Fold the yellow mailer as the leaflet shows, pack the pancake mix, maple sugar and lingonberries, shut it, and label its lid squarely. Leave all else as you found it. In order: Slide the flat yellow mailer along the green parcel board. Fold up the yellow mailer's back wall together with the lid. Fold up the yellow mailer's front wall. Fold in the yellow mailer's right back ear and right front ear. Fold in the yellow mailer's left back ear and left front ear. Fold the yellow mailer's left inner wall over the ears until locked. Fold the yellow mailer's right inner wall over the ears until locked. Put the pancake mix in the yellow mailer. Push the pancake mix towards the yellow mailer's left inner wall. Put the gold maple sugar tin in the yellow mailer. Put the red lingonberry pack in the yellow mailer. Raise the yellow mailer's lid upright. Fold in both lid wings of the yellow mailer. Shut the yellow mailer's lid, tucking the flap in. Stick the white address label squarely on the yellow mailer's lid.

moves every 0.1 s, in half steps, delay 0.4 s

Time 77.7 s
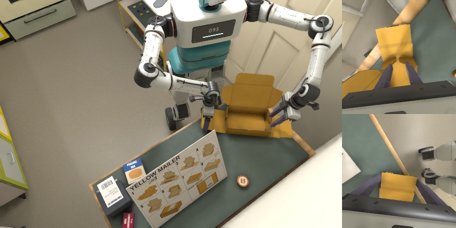C561 R537780400499600499511501599124e468683399 L619771391474597501491499400045e655681458

R568456492
R570466493
R562476494501500498510
R530490496
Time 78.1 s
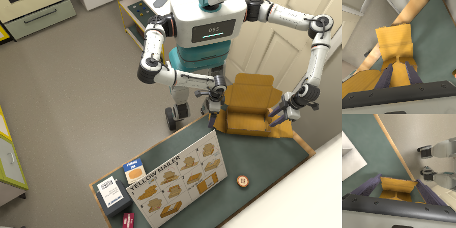C561 R543768399499600500511500599125e473677400 L619771391474597501491499400045e655681458

R496496500
R475492497
R472480494498498499494
R471466491500490500500e467476505
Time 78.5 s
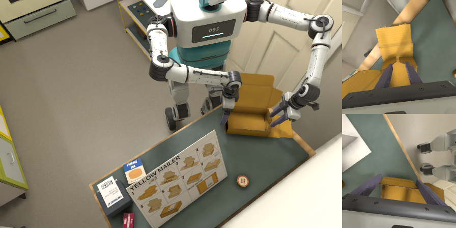C561 R557760398499600500511500599124e485675400 L619771391474597501491499400045e655681458

R468460488500476500467
R461478484500446500500
R458504487502418501460
R456518486501406503463e459518499
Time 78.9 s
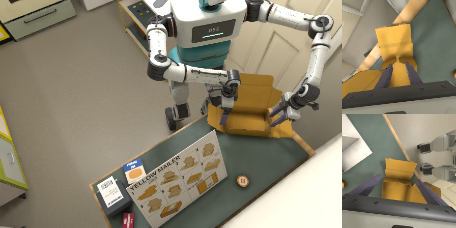C561 R554758398500600500510500599128e481674400 L618771391474597501491499400045e655681458

R456520486499402502460e458516500
R456518486500402500473e457516502
R454518485500402500466e456518504
R454518485500402500500e458520505
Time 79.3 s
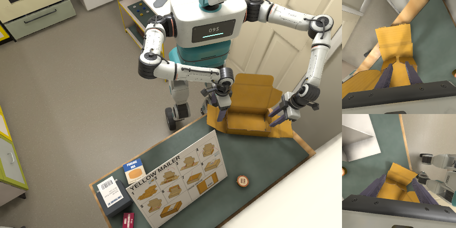C561 R546753395501600500472500596087e471673401 L618771391474597501491499400045e655681458

R458516487500408500500e462514507
R475510493500444500500e480506504
R493504497499480502500e496504500
hold
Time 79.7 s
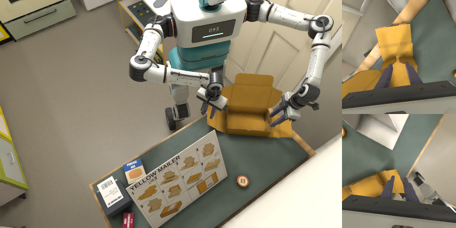C561 R535757392500600500414500552021e462677401 L619771391474597501491499400045e655681458

hold
R494534499
R489562499
R501558498
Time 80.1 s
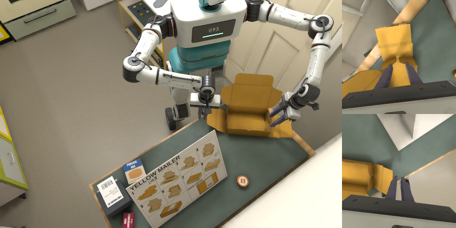C561 R530759391500600500401500510014e456679402 L619771391474597501491499400045e655681458

R520532496500500500511
R533498495
R537468495500500500524
R545456494e535474496
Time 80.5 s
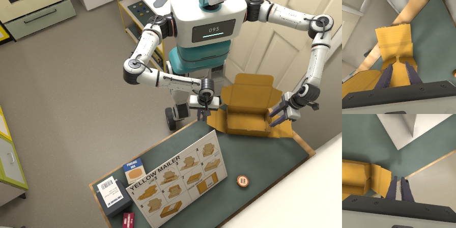C561 R528766391500600500401500510014e456683401 L619771391474597501491499400045e655681458

R554458492499500497531
R559468492
R561474493
R561486493
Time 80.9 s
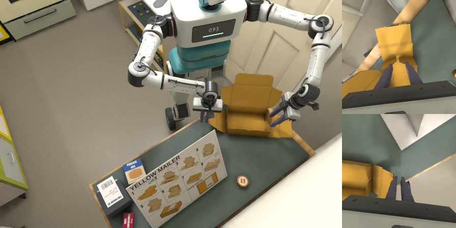C561 R533766390499600500401499510019e461683400 L619771391474597501491499400045e655681458

R558496494
R554504494
R547510493e547502502
R543518493
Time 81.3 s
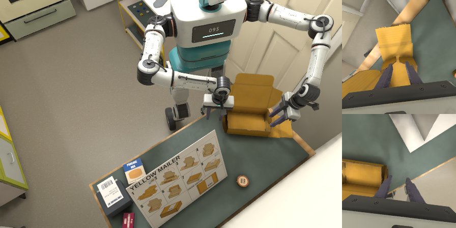C561 R546758389500600500401500510050e472680399 L619771391474597501491499400045e655681458

R540526494500500500500
R537536495501500503500
R531542495501500507504
R524550496501500512500
